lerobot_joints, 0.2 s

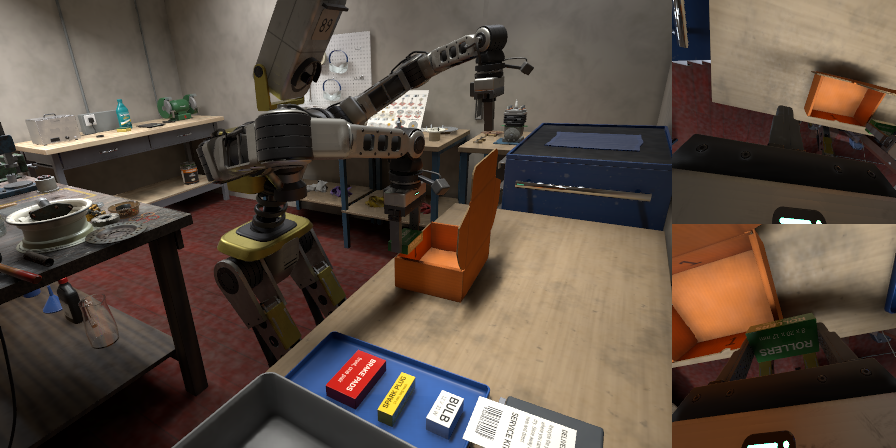R joints 107 24 -105 105 -78 78 -103, 399 -55 132, 0 0 -100, 1 -100 0, 83. L joints 132 50 -113 83 -67 100 -149, 469 307 319, 6 0 -100, 0 -100 0, 0. Torso joints 368. Base. Camera 743 -816 508, -53 76 -37, 83 55 -6
{"right_j1.pos": 106.5, "right_j2.pos": 24.2, "right_j3.pos": -105.5, "right_j4.pos": 105.2, "right_j5.pos": -77.6, "right_j6.pos": 78.3, "right_j7.pos": -102.5, "right_grip.pos": 75, "left_j1.pos": 131.9, "left_j2.pos": 49.5, "left_j3.pos": -113.1, "left_j4.pos": 83.4, "left_j5.pos": -66.7, "left_j6.pos": 100.0, "left_j7.pos": -148.9, "left_grip.pos": 0, "t1.pos": 368.2, "forward.pos": 0.0, "left.pos": 0.0, "turn_left.pos": 0.0}

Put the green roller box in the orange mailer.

{"right_j1.pos": 104.9, "right_j2.pos": 14.4, "right_j3.pos": -103.5, "right_j4.pos": 97.7, "right_j5.pos": -76.9, "right_j6.pos": 78.5, "right_j7.pos": -100.4, "right_grip.pos": 72, "left_j1.pos": 131.9, "left_j2.pos": 49.6, "left_j3.pos": -113.1, "left_j4.pos": 83.4, "left_j5.pos": -66.6, "left_j6.pos": 99.9, "left_j7.pos": -149.0, "left_grip.pos": 0, "t1.pos": 368.2, "forward.pos": 0.0, "left.pos": 0.0, "turn_left.pos": 0.0}
